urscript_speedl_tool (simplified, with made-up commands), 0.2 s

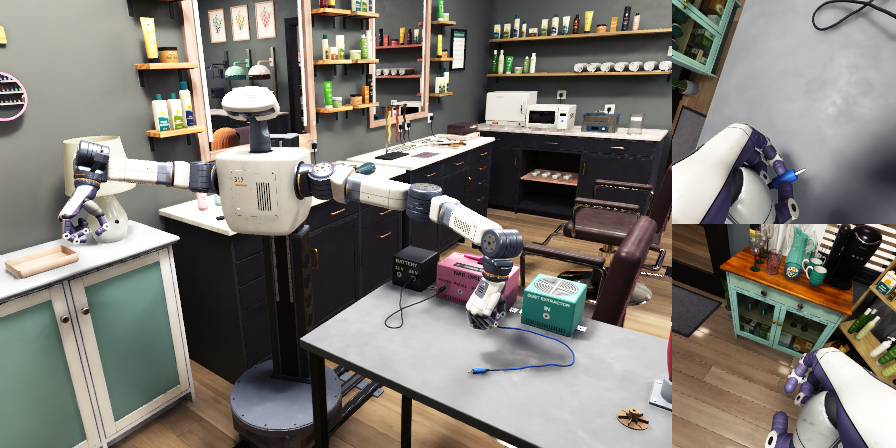R -615 390 1084, 38 92 -11, -64 17 -75, 12, tips 18 28 106, 18 67 108, 6 43 74, -10 40 66, -21 39 59. L 370 624 1018, 46 88 8, 85 -47 25, 1, tips 18 -35 106, 19 -56 108, 6 -45 63, -10 -42 56, -22 -42 51. Camera 693, -1 32 95, 100 3 0

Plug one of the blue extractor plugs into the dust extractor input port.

right: speedl(in_tool([0.000, 0.000, 0.000, 0.00, 0.00, 0.00]), a=5)
right: rq_move(222)
right: set_thumb([0.000, 0.000, 0.000])
right: set_index([0.000, 0.000, 0.000])
right: set_middle([0.000, 0.000, 0.000])
right: set_ring([0.000, 0.000, 0.000])
right: set_little([0.000, 0.000, 0.000])
left: speedl(in_tool([-0.017, 0.115, 0.077, -0.53, -0.48, 0.87]), a=5)
left: rq_move(255)
left: set_thumb([-0.002, 0.010, 0.005])
left: set_index([-0.004, -0.012, 0.010])
left: set_middle([0.000, 0.000, 0.000])
left: set_ring([0.000, 0.000, 0.000])
left: set_little([0.000, 0.000, 0.000])
